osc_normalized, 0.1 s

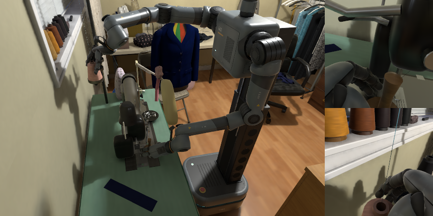R 762 -92 1198, 45 18 -87, 38 -92 1, 75, tips 17 1 124, 28 92 125, 6 92 125, -16 90 122. L 525 113 783, 26 -69 -67, -94 -35 0, 78, tips 17 0 124, 28 -92 125, 6 -96 125, -13 -40 65. Camera 622 886 1653, -17 -78 -60, -98 21 1

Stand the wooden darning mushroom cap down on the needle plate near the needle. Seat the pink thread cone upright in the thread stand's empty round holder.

[0.000, 0.000, 0.000, 0.000, 0.000, 0.000, -0.58, 0.000, 0.000, 0.000, 0.000, 0.000, 0.000, 0.000, 0.000, 0.000, 0.000, 0.000, 0.000, 0.000, 0.000, 0.000, 0.000, 0.000, 0.000, -0.57, 0.000, 0.000, 0.000, 0.000, 0.000, 0.000, 0.000, 0.006, 0.000, 0.000, 0.000, 0.000]
